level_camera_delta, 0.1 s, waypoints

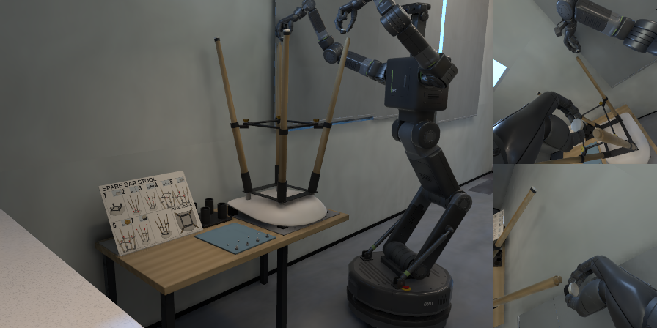R 205 -199 2452, -17 98 10, -98 -18 2, 18, tips 15 29 124, 24 61 125, 6 63 125, -10 43 55, -22 42 51. L 465 -208 2099, -19 98 1, 78 16 -60, 18, tips 16 -29 124, 24 -62 125, 7 -63 125, -10 -43 56, -22 -42 51. Base. Camera 1266, 0 21 98, 100 0 0

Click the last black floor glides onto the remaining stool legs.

R485500490500500500486t502519494i498488495m500491496r500500500l500500500 L515505505500499500486t501481494i498510497m500510496r500500500l501501501 B500501500
